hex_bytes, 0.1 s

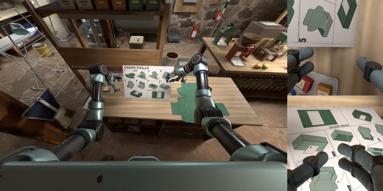R 192 512 528, -54 82 19, -84 -53 -12, 13, tips 0 -18 145, 12 12 147, -12 12 147. L -188 548 513, 26 90 36, 0 38 -93, 60, tips 0 39 146, 12 -38 147, -12 -38 147. Base. Head 0 53. Camera 1606, 0 80 60, 100 0 0

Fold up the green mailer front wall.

800800800800800800F7D8008138008007EE8008007EE8007FC8017FD800800800859800800800800800800800800800800800800800800
